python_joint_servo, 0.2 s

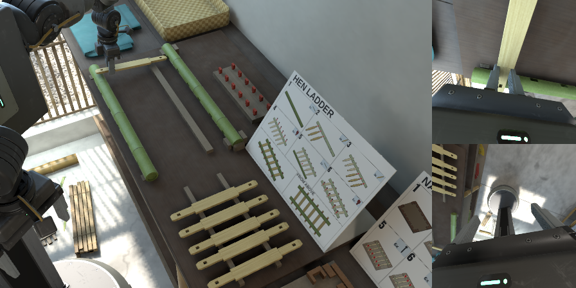R joints 120 17 -95 130 -74 24 -154, 373 -100 423, 0 0 -100, 0 -100 0, 110. L joints -10 84 -128 80 45 6 -28, -142 670 61, -6 -9 -99, 83 -56 0, 19. Torso joints 919. Base. Camera 818 -300 1092, -32 59 -74, 88 48 0
right.servo_j([2.097, 0.290, -1.654, 2.274, -1.285, 0.427, -2.688])
right.gripper.move(0.110)
left.servo_j([-0.173, 1.463, -2.228, 1.392, 0.777, 0.108, -0.489])
left.gripper.move(0.019)
torso.move(0.919)
base.move(0.000, 0.000, 0.000)

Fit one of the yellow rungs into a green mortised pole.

right.servo_j([2.096, 0.292, -1.655, 2.274, -1.285, 0.426, -2.690])
left.servo_j([-0.179, 1.448, -2.228, 1.374, 0.780, 0.098, -0.478])
left.gripper.move(0.000)
